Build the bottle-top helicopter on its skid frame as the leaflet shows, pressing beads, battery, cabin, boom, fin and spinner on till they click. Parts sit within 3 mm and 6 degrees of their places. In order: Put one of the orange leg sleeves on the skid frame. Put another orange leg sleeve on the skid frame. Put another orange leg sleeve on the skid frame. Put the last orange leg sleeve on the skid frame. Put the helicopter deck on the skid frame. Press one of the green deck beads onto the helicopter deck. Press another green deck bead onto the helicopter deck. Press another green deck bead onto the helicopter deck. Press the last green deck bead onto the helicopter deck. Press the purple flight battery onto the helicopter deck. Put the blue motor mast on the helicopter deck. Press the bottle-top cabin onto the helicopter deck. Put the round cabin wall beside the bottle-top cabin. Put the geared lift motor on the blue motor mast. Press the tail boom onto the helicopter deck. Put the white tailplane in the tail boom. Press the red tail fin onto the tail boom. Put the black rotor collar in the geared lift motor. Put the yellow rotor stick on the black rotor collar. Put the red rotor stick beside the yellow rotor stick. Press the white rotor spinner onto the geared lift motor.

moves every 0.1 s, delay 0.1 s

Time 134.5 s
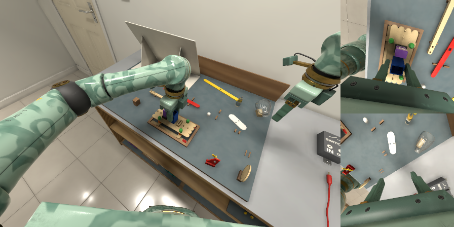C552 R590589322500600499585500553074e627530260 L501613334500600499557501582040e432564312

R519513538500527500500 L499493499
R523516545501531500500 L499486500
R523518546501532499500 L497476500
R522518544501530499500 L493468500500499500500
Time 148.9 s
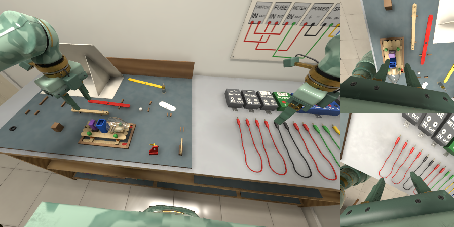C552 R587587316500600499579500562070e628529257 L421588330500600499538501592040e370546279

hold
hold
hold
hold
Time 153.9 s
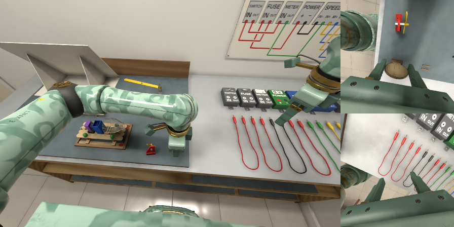C552 R587587314500600499579500562070e629529256 L503620303501600499508501600058e430565312

L497478500
L494470501
L482465504
L469463507e470473500
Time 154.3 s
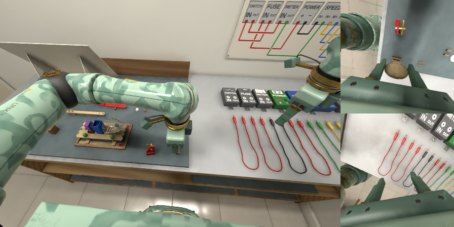C552 R587587314500600499579500562070e629529256 L500608304501600499508501600058e426554314

L459466510e460476495
L455471511500500501500e456479491
L452475512e454482487
L452478511e454485483
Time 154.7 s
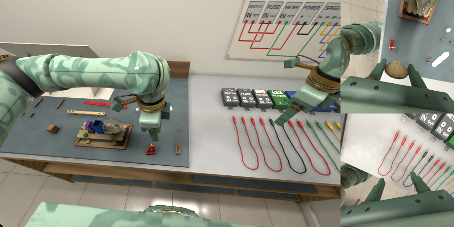C552 R587587314500600499579500562070e629529256 L481595309501600500508500600058e408546311

L451479511e455487479
L449480512e457488475
L448481512e457490471
L449482512e462492470
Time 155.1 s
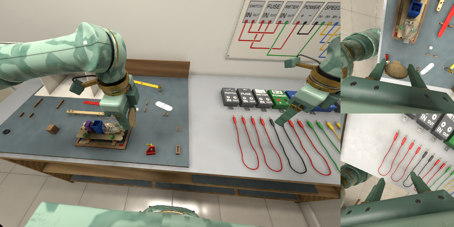C552 R587587314500600499579500562070e629529256 L461586314501600499508501600058e389541300

L449485512e466494469
L448491512e469499468
L451504511
L456519509500500502500
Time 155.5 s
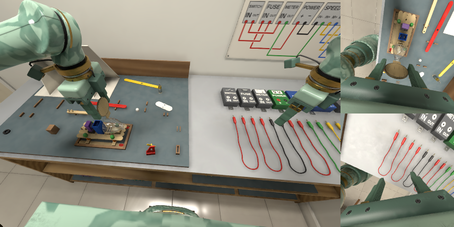C552 R587587314500600499579500562070e629529256 L442582319502600499508500600058e378540289

L472533506
L488542503
R500500500 L498540501
L500532499
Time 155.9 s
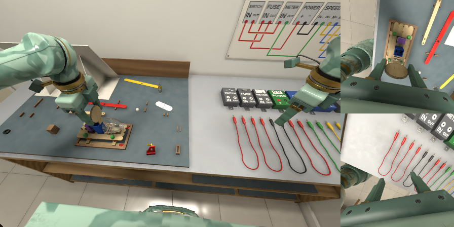C552 R587587314500600499579500562070e629529256 L432599321500600499508501600058e372548281

L500521499
L499512499
L500506500
hold
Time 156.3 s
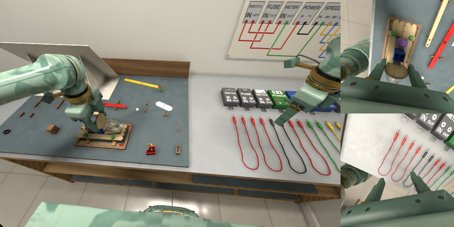C552 R587587314501600499579500562070e629529256 L432605321500600500508500600058e372551280

hold
hold
L500500499500500499500
L500502499502500497500
L501504499503500495500
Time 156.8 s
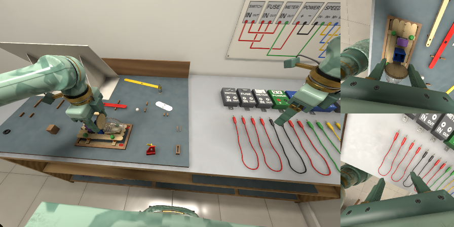C552 R587587314500600499579500562070e629529256 L432606321501600500508500600058e372551280

L502505499503500494500
L502505499502500494500
L501505500502500495500
L501504500502500496500
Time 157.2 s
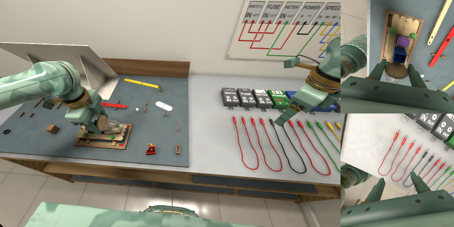C552 R587587314500600499579500562070e629529256 L433608321510599504508495600058e369552275

L500504499
hold
L499501499
L499501498
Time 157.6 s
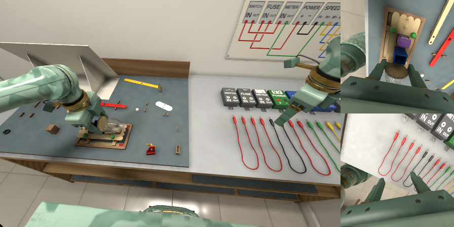C552 R587587314500600499579500562070e629529256 L433609321512599505507494600058e368553274

hold
L499502498499499502500
L501501500497499505500
L502501501496500506500
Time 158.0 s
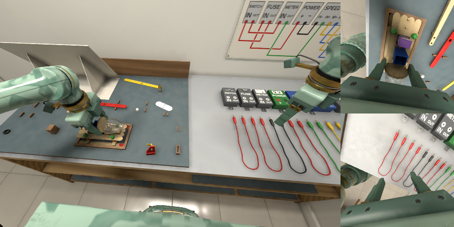C552 R587587314501600499579500562070e629529256 L433610320509600504507496600058e369553275

L502501501496501506500
L502502501498500505500
L501503501499500503500
L501503500499500502500
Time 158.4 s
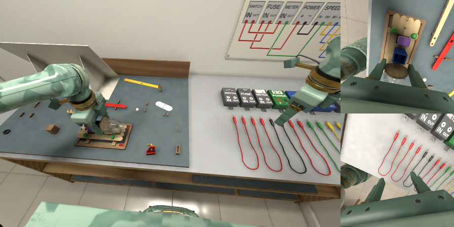C552 R587587314501600499579500562070e629529256 L434611321502600500507500600058e372554280

L500504499
L500503499
hold
hold
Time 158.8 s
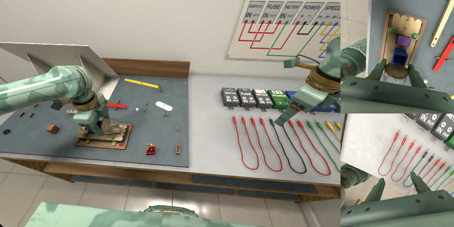C552 R587587314501600499579500562070e629529256 L434612321501600499507501600058e373555281

hold
hold
L500500500500500500511
hold
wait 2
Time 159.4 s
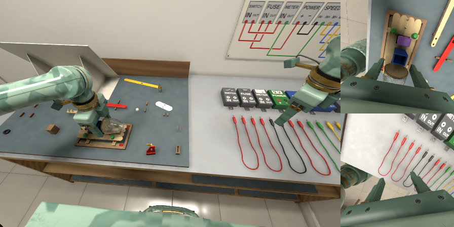C552 R587587314501600499579500562070e629529256 L434612321501600499507501600069e373555281

L500496499
L500490499
L500480500
L500471500
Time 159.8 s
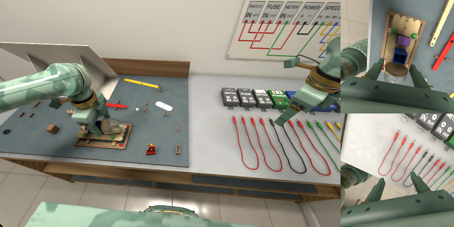C552 R587587314501600499579500562070e629529256 L434608321501600499507501600069e372553281

L505465506500495499500
L514462518500486497500
L523469530500476495500
L529486539501469494500
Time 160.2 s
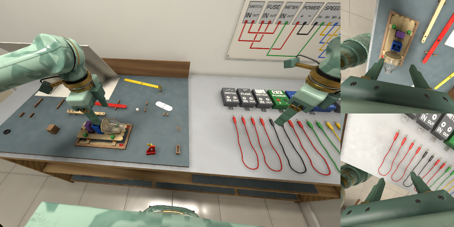C552 R587587314501600499579500562070e629529256 L439593328505600500488501599069e376547288

L533499543502466494500
L534505544503465494500
L534508545504465494500
L533509545505465494500
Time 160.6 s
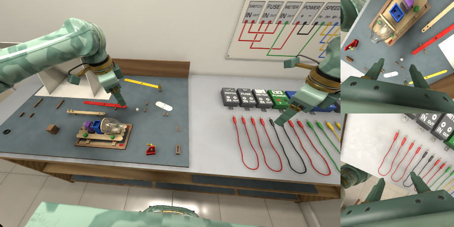C552 R587587314501600499579500562070e629529256 L453594347511599506441501581069e389548300

L533509545505465495500
L533509546506464496500
L532509546507465497500
L531509546508465497500
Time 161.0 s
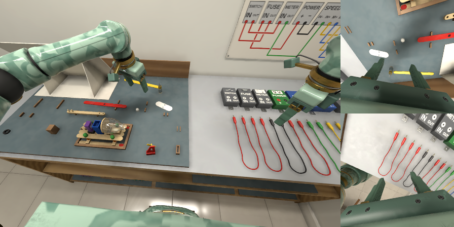C552 R587587314501600499579500562070e629529256 L467598366510598519409501540069e406549309

L530509544508466498500
L529510542507467499500
L525510537507470500500
L520511531506476501500
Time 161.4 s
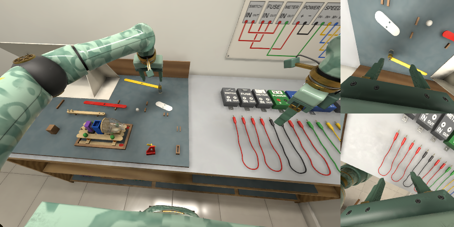C552 R587587314501600499579500562070e629529256 L479602384499596529400501494069e429549315

L514511521505483501500
L508510511503491500500
L502508505502496500500
hold
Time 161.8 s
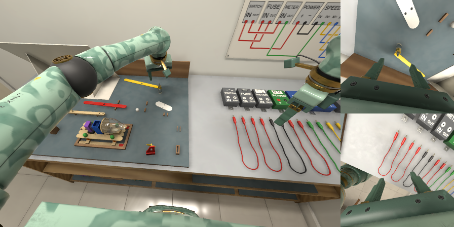C552 R587587314501600499579500562070e629529256 L483606390493595532403501477069e442550315

hold
L500500500
hold
hold
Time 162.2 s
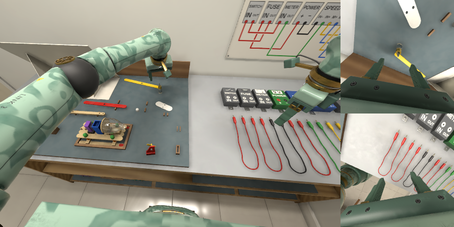C552 R587587314500600499579500562070e629529256 L483606391493594533403501477069e442550315

hold
hold
hold
L501499499
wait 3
L500505499500500500463
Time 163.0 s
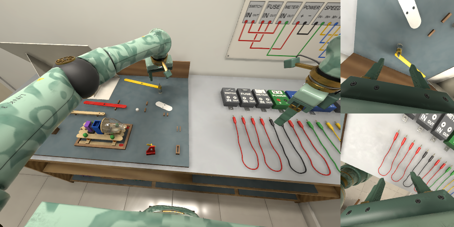C552 R587587314500600499579500562070e629529256 L484606390493594533403501477069e442550315

L500511498500501500500
L500517498
L499521499
L499524500
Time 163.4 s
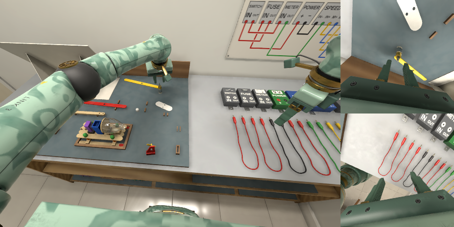C552 R587587314501600499579500562070e629529256 L484613390493594533403501478032e443554315

L500524499
L501520499501500500500
L500516499
L500511500
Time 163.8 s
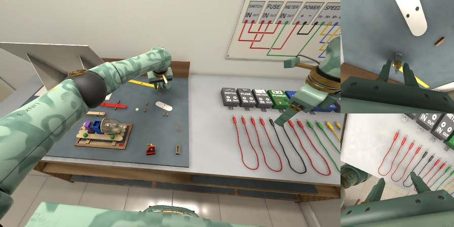C552 R587587314500600499579500562070e629529256 L484622390493594533403501478032e445558314

L500506500
hold
hold
hold
L500499499500500500467
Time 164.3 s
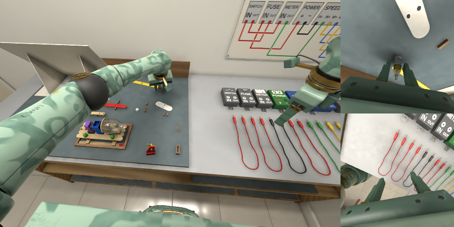C552 R587587314500600499579500562070e629529256 L484624390493594533403501478032e446559313

hold
hold
L500500500
L499496500
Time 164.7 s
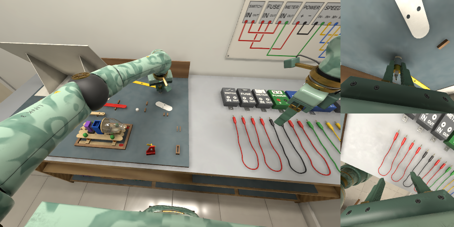C552 R587587314500600499579500562070e629529256 L484624390493594533403501478017e446559313

L499490499500502500500
L496484496500507500500
L492481490500515500500
L488480484500523500500e451493501
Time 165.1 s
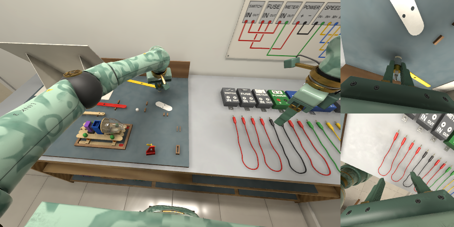C552 R587587314500600499579500562070e629529256 L482618388497594534401501489017e437558314

L484482479500531500500e446493497
L482484477499535500500
L482486475499536500500
L482487475499536500500
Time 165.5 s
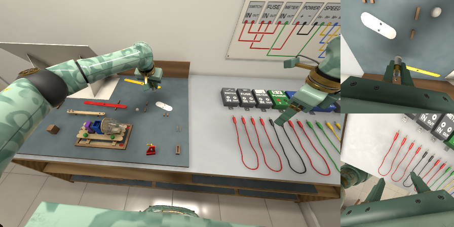C552 R587587315500600499579500562070e629529256 L475611379513594532407501536017e415556312

L482487475499536500500
L482487474499537500500
L482488473499537500500
L481488473499536500500
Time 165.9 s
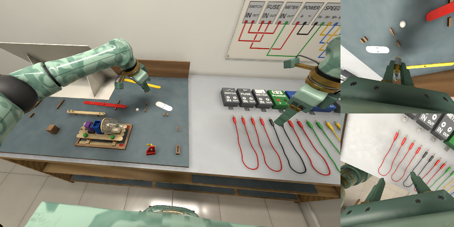C552 R587587315500600499579500562070e629529256 L468606368528594521438501579017e400556306

L481488474499536500500
L480487474499537500500
L480487473499537500500
L479488473499537500500
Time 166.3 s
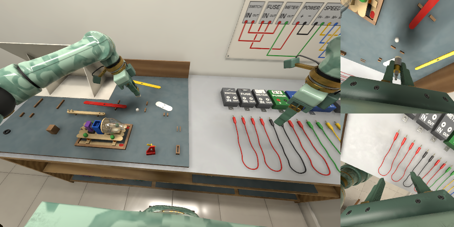C552 R587587315500600499579500562070e629529256 L460601357535594504486501599017e392555301

L479488473499536500500
L479488473499536500500
L479487473500537500500
L478487473500537500500
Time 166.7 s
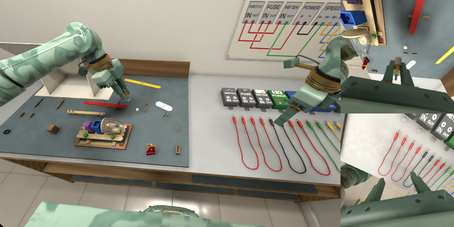C552 R587587315500600499579500562070e629529256 L452596348533594488532500595017e388554298

L478487474499536500500
L477487475499536500500
L477487474499537500500
L477489474499537501500
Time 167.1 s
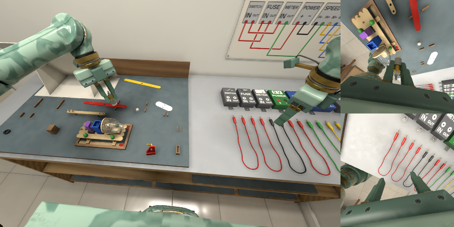C552 R587587315500600499579500562070e629529256 L442591337523594474576499565017e384551295

L477491475499537501500
L477496477499535500500e490488492
L478503478499534500500e489488490
L481512481499528500500e491496491
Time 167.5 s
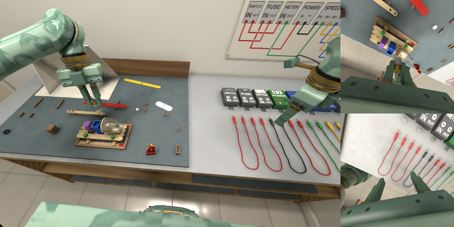C552 R587587314500600499579500562070e629529256 L431589325505594465599499513017e379545291

L487521486500520500500e494508492
L493523492500511500500
L497517497500505500500
L499509499
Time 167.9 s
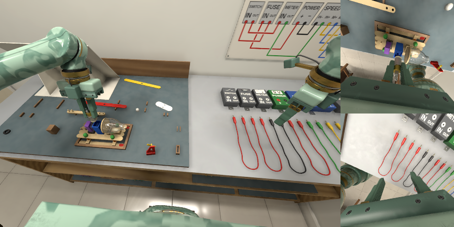C552 R587587315501600499579500562070e629529256 L428598321498594465600499493017e378549288

hold
hold
hold
L500501499499500501500
L500502499498501504500
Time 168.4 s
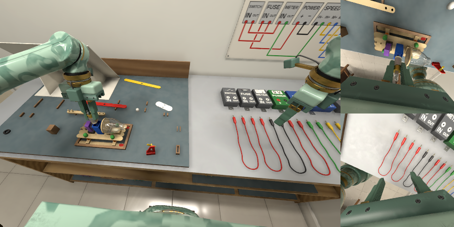C552 R587587315501600499579500562070e629529256 L428598321498594465600499493017e378550289

L501502500497501506500
L501502500497501506500
L501503499497501506500
L500503499497501506500e509493510
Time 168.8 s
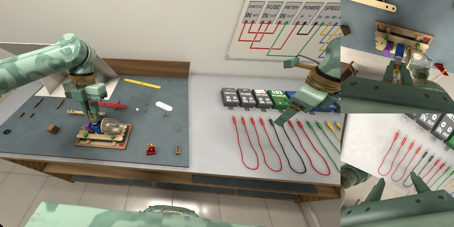C552 R587587314501600499579500562070e629529256 L428600321491592461599506491017e380549291

L501503499496501506500
L501502500496501506500e510492510
L501502500498501504500
L501503499499501502500e504495504
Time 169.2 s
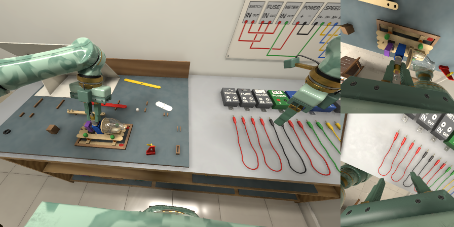C552 R587587315501600499579500562070e629529256 L428601321481588456598515489017e385546296

L501503499e502497502
L501501501e502498502
L501500501
L501500501501500498500
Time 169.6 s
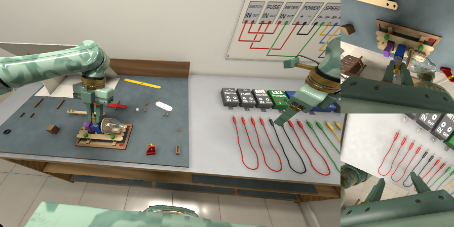C552 R587587315501600499579500562070e629529256 L428602321480588456598516488017e386545297

L500500500503500496500
L499501499504500493500
L498502498505499491500
L498502498506499490500
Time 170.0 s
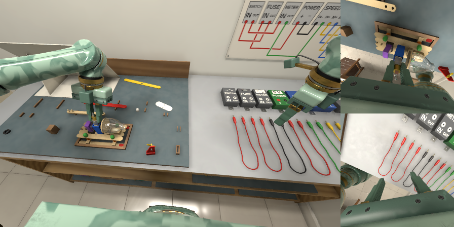C552 R587587315500600499579500562070e629529256 L429603322485590459599511488017e383546295

L497502498505500492500
L498504498503500495500
L499505499501500497500
L500506499
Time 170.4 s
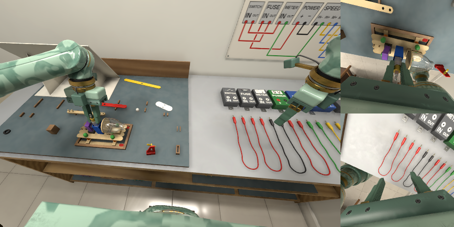C552 R587587315500600499579500562070e629529256 L428604321497594466599500489017e377550288

L500503500
hold
hold
hold
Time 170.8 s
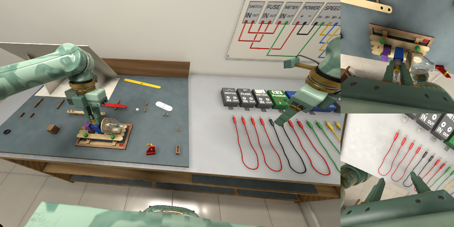C552 R587587315500600499579500562070e629529256 L428605321497594465599499489017e377550288

L500501499500500500511
hold
hold
L500499500
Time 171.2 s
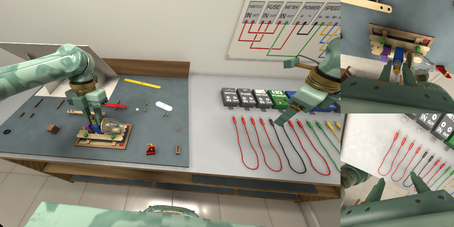C552 R587587314501600499579500562070e629529256 L428606321497594465599499489028e378550288

L500496500
L500490500
L500480499
L500471499
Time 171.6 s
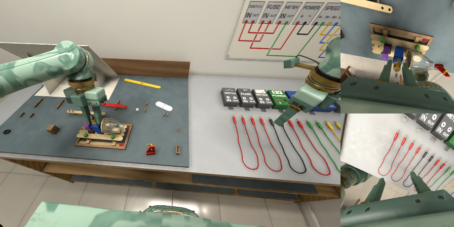C552 R587587314501600499579500562070e629529256 L428601321497594465599499489028e377548288

L498470503502493500500
L496478510504482500500
L494490516506473500500
L493502519507468501500
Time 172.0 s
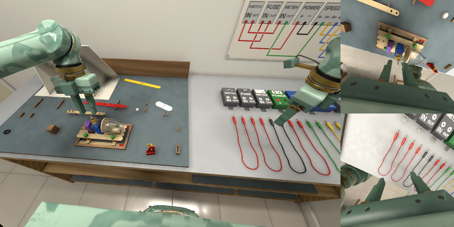C552 R587587315500600499579500562070e629529256 L427592324503595469600499507028e376543287

L492510519507466502500
L492513519507465503500
L492514520507466503500
L490515520506466504500
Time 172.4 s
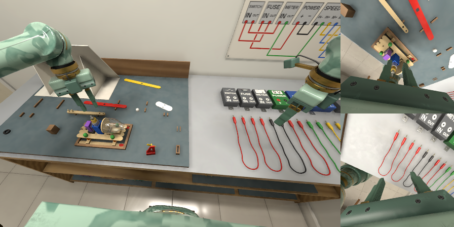C552 R587587315500600499579500562070e629529256 L423597334512598484580500559028e373545283

L490515520506465505500
L490516520505465506500
L490518519504467507500
L490520518503468507500
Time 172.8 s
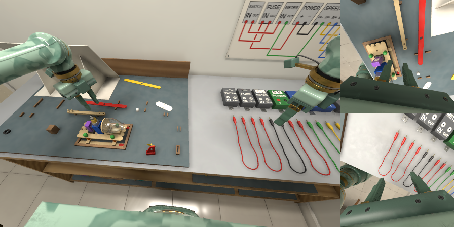C552 R587587315501600499579500562070e629529256 L419603341509599495546500589028e373546283

L491523515503472506500
L493525511502479505500
L496522507501486503500
L498516503501493502500
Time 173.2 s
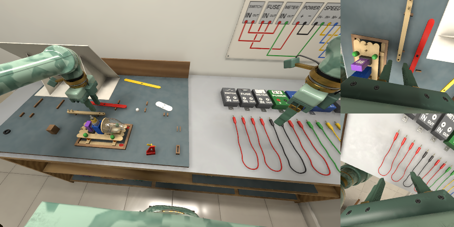C552 R587587315501600499579500562070e629529256 L415614347502600499511500599028e375549286

L500508501
L500503499500500500500
hold
hold
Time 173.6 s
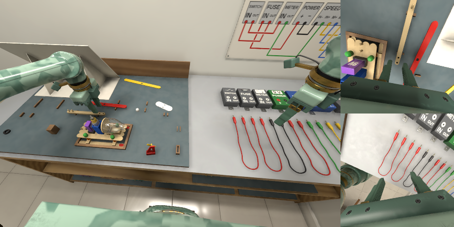C552 R587587315501600499579500562070e629529256 L415617348501600500507500600028e376551287

hold
L500504501
L499509502
L499513501
L500515501
